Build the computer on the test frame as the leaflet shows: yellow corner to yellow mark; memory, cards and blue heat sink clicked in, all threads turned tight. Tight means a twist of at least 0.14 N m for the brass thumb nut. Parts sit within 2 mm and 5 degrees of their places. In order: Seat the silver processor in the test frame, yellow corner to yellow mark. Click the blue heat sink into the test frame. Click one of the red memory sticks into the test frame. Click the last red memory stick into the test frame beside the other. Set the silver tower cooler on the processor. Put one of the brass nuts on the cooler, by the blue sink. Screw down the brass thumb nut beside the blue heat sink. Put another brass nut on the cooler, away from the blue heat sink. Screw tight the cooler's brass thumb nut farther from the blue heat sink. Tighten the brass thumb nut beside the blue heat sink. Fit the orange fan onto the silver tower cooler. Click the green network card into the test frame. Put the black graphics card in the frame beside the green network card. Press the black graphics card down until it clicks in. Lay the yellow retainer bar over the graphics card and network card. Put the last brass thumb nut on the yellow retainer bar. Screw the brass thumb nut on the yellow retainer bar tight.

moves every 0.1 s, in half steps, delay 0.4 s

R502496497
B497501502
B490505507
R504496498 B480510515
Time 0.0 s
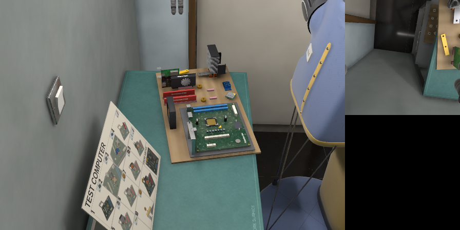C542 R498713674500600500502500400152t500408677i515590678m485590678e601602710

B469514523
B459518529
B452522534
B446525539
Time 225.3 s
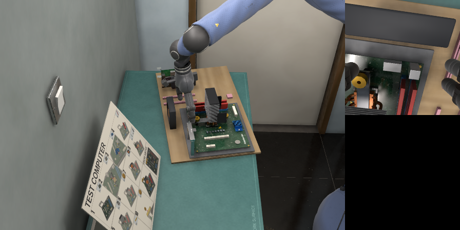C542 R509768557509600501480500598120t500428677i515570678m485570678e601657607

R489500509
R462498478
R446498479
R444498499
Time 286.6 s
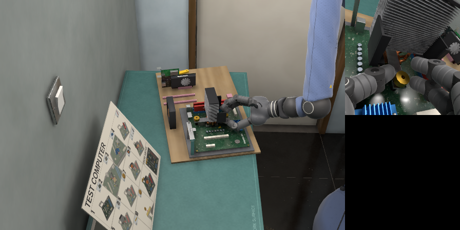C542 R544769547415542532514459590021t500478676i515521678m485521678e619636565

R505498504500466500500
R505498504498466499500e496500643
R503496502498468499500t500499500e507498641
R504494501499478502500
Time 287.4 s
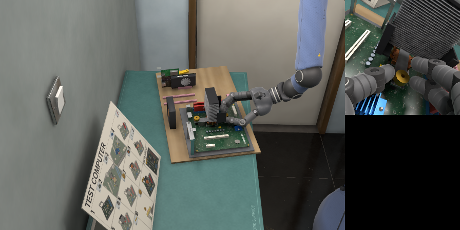C542 R545769548409541493475459588022t500477677i515521678m485521678e619633602

Rt500505500i500495500e492510519
R502498497501500498500t500505500m500495500e490516525
Rt500499500i500495500m500494500e490514520
Ri500495500m500499499
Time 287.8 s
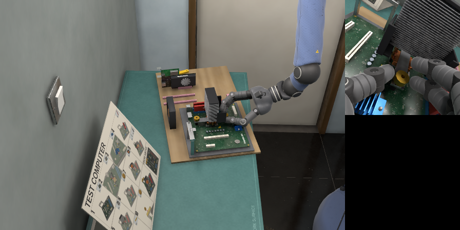C542 R545769548409541491473459587021t500477676i515521678m485521678e619633607

Ri500495500
Ri500495500m500500499
Ri500495500
Ri500495500
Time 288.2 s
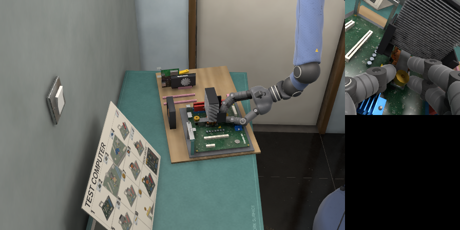C542 R545769548410542492473459587015t500479677i515515678m485517679e618634610

Rt500511496i500494497m500492497
R502498497500502500500t500518493i500490495m500486495
R502500497500514500500i500491495e487510453
R501498496500526500500t500515494i500493497m500485495
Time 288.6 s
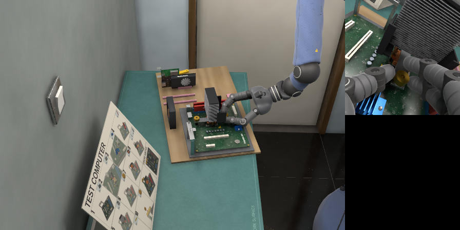C542 R545769548410542492473459587013t500478677i515509678m485518678e618634610

R499498494500534500500t500516493i500495498m500483493
R499496494502536501500t500518492i500495497m500479491e512494351
R498496496502536501500t500521490i500493496m500476489
R500496497502536501500t500523489i500492496m500474488
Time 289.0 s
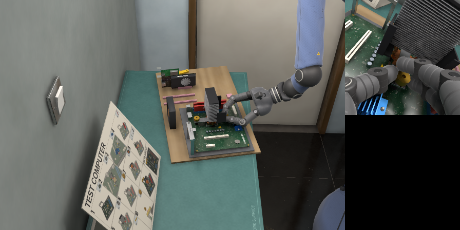C542 R545769547409542499480460589003t500483675i515499673m485518679e617635600

R498496499500536503500t500525488i500492496m500472487e503516414
R498498499502532501500t500528486i500491495m500470485
R504498498502520501500t500529484i500489493m500468484
Rt500530484i500488493m500466483
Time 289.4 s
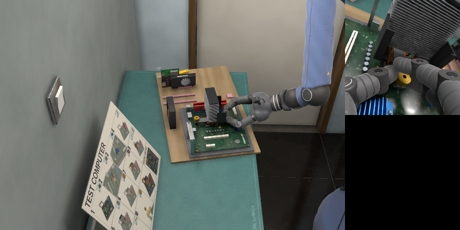C542 R545769547411542519500459591001t500484675i515496672m485518679e618634578

hold
hold
R503498500500500500500
hold
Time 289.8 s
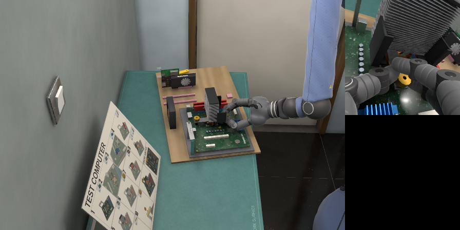C542 R544769547416542534517460590000t500485675i515494671m485518679e619637565

hold
hold
R501498498500500500500
hold
Rt500529485m500465482
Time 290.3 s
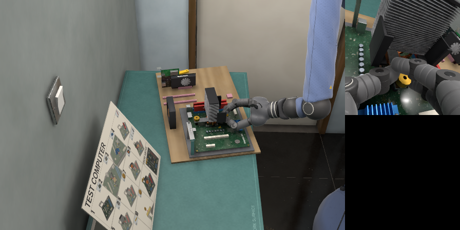C542 R544769546416541534517460590000t500485675i515494671m485518679e619637564

Rt500528485
Rt500520490i500493495m500474488
Rt500505498i500499499m500492498
Rt500498500i500502500m500501500
Rt500496500i500503500m500502500
Rt500495500i500504500m500503499
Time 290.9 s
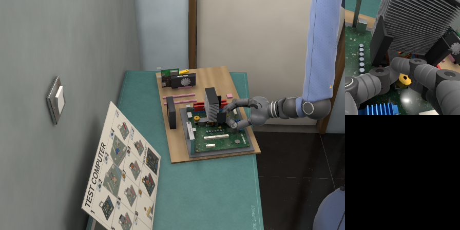C542 R544769547416542534517460590000t500484675i515495671m485519679e619637565

Rt500495500i500507501m500504499
Rt500496501i500519504m500503499
Rt500498501i500519505m500500499
R503496500t500499501i500516505m500498500
Ri500509503
R504496501503502500500t500500501i500505502m500498500
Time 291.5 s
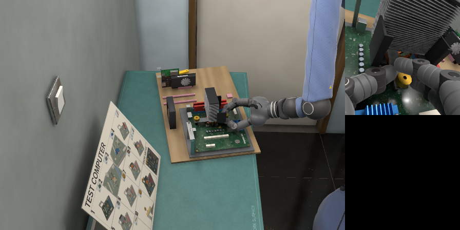C542 R544770547416542534517460590010t500479675i515500672m485523679e619637564

hold
R503498500
hold
hold
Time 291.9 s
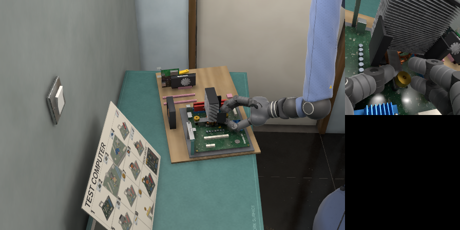C542 R544769547416542534517460590021t500477676i515519677m485522678e619637564

R503496500500498500500t500499500i500501500m500501500
R517486500500488500500t500491500i500510500m500509500
R533474502500474500500t500483500i500518500m500517500
R545464506500462500500t500476500i500525500m500524500
R549460508498456499500t500474500i500527500m500527500e538442604
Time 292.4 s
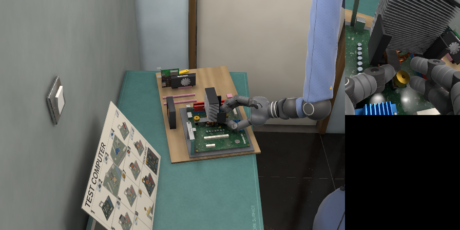C542 R545769547416541535517459590021t500477677i515520678m485521678e619637564

R540442506498464499500t500473500i500527500m500527500e553436615
R520412500i500519500e562436616
R491400491499496492500e562446626
R464404479497504480500m500504499
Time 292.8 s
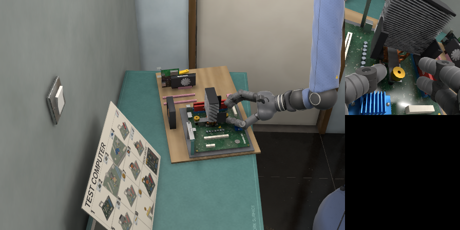C542 R551764547411542517499459591060t500458677i515540678m485540679e625627578

R441424470494508471500
R425450463490510463500
R416472459490512459500e473526545
R413484460490514459500e459534510
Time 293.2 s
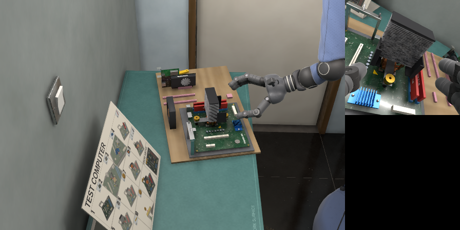C542 R554749547410543507487460591103t500436677i515562678m485562679e636617595

R413488467489514457500e451540497
R412492486490514456500
R412492506488514455500
R415494522487514456500
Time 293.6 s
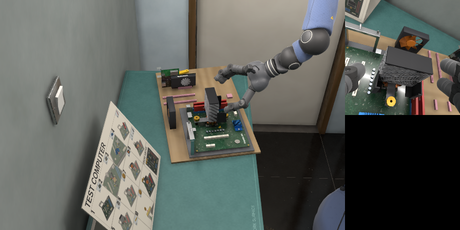C542 R539739541425565511486468594106t500435677i515563678m485563678e637618612

R415492535489514457500
R418492545489514460500
R424500547488514462500
R431512549489512465500
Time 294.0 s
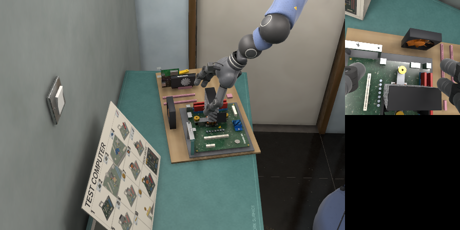C542 R518737538456589511488482598106t500435677i515563678m485563678e623630609

R439528540491510469500
R460546525495508479500
R479556512498504489500
R493546507500502497500
